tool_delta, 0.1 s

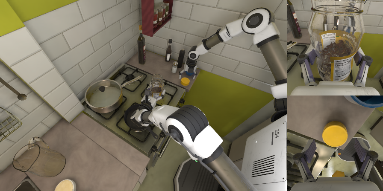R 307 718 711, 0 100 0, 100 0 -8, 87. L 65 598 502, 47 2 88, 88 0 -47, 76. Camera 773, -2 80 61, 100 2 0

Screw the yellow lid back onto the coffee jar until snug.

R500500500 L501500500500500500490
